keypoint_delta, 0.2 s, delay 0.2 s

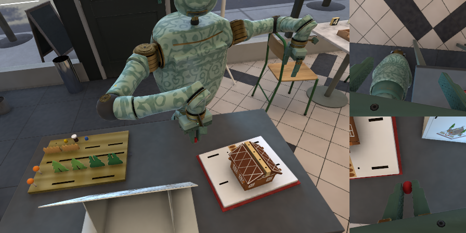R 38 595 500, -1 100 0, -91 -1 -42, 15. L 550 563 913, 0 100 0, -4 0 -100, 110. Base. Camera 763, -5 69 73, 100 7 0

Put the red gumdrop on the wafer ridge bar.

R599485493498499497507500500 L500500500500500500500500500 B500500500
